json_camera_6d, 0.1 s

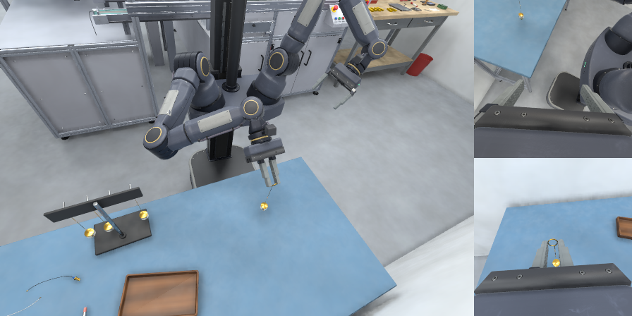R 107 70 649, 27 96 1, -91 26 -33, 19. L 356 -247 869, -67 67 31, -59 -74 33, 110. Camera 724, 10 -62 -77
{"right": {"position": [0.107, 0.070, 0.649], "rotation": [0.315, -0.082, -0.946, -0.910, 0.256, -0.325], "gripper": 0.019}, "left": {"position": [0.356, -0.247, 0.869], "rotation": [-0.455, -0.043, -0.890, -0.586, -0.738, 0.335], "gripper": 0.110}}

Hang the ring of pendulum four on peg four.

{"right": {"position": [0.085, 0.056, 0.634], "rotation": [0.316, -0.084, -0.945, -0.910, 0.254, -0.327], "gripper": 0.011}, "left": {"position": [0.356, -0.247, 0.869], "rotation": [-0.455, -0.043, -0.889, -0.587, -0.737, 0.336], "gripper": 0.110}}
